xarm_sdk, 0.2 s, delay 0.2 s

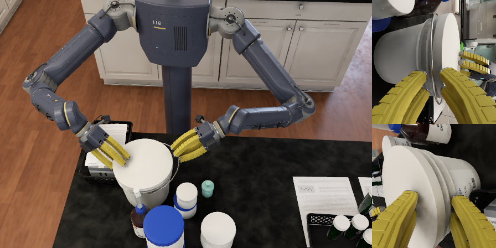R 666 -83 169, 20 70 -69, -19 -66 -72, 47. L 610 102 177, 47 -80 -37, 15 -34 93, 17. Camera 1308 242 1188, -64 -10 -77, -15 99 0
right.set_servo_cartesian([666.4, -83.0, 169.2, -133.6, -0.3, -15.9])
right.set_gripper_position(362)
left.set_servo_cartesian([609.5, 102.1, 177.5, 111.7, -2.2, 29.4])
left.set_gripper_position(131)

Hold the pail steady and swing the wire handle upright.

right.set_servo_cartesian([666.3, -81.9, 163.3, -135.8, 0.7, -16.0])
right.set_gripper_position(323)
left.set_servo_cartesian([611.7, 102.1, 176.5, 111.4, -2.2, 28.9])
left.set_gripper_position(123)
